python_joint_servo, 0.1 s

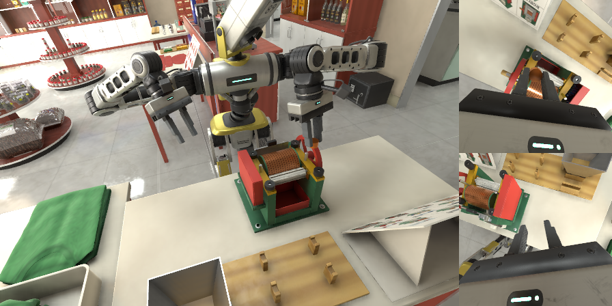R joints 100 69 -65 124 -78 88 22, 395 -219 315, 41 29 -86, 58 -81 0, 35. L joints 107 30 -84 97 -89 102 88, 474 119 277, 24 9 -97, 38 -93 1, 25. Torso joints 378. Base. Camera 932 -149 661, -77 6 -63, 17 98 -11
right.servo_j([1.751, 1.210, -1.138, 2.156, -1.366, 1.537, 0.390])
right.gripper.move(0.035)
left.servo_j([1.868, 0.526, -1.471, 1.685, -1.546, 1.776, 1.534])
left.gripper.move(0.025)
torso.move(0.378)
base.move(0.000, 0.000, 0.000)

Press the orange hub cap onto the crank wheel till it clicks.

left.servo_j([1.868, 0.525, -1.472, 1.684, -1.547, 1.777, 1.535])
left.gripper.move(0.000)
base.move(0.000, 0.000, -0.001)
